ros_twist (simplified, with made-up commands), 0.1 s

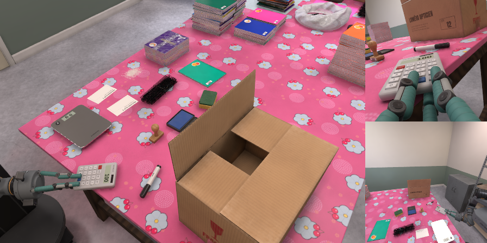R 423 243 12, 76 65 0, 56 -66 50, 22. Base. Camera 1064 59 848, -44 54 -71, 80 60 -3

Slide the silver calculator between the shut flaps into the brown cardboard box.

twist: {linear: {x: 0.004, y: -0.001, z: 0.067}, angular: {x: 0.00, y: 0.00, z: 0.00}}
gripper: {position: 0.000}
cmd_vel: {linear: {x: 0.000, y: 0.000}, angular: {z: 0.00}}
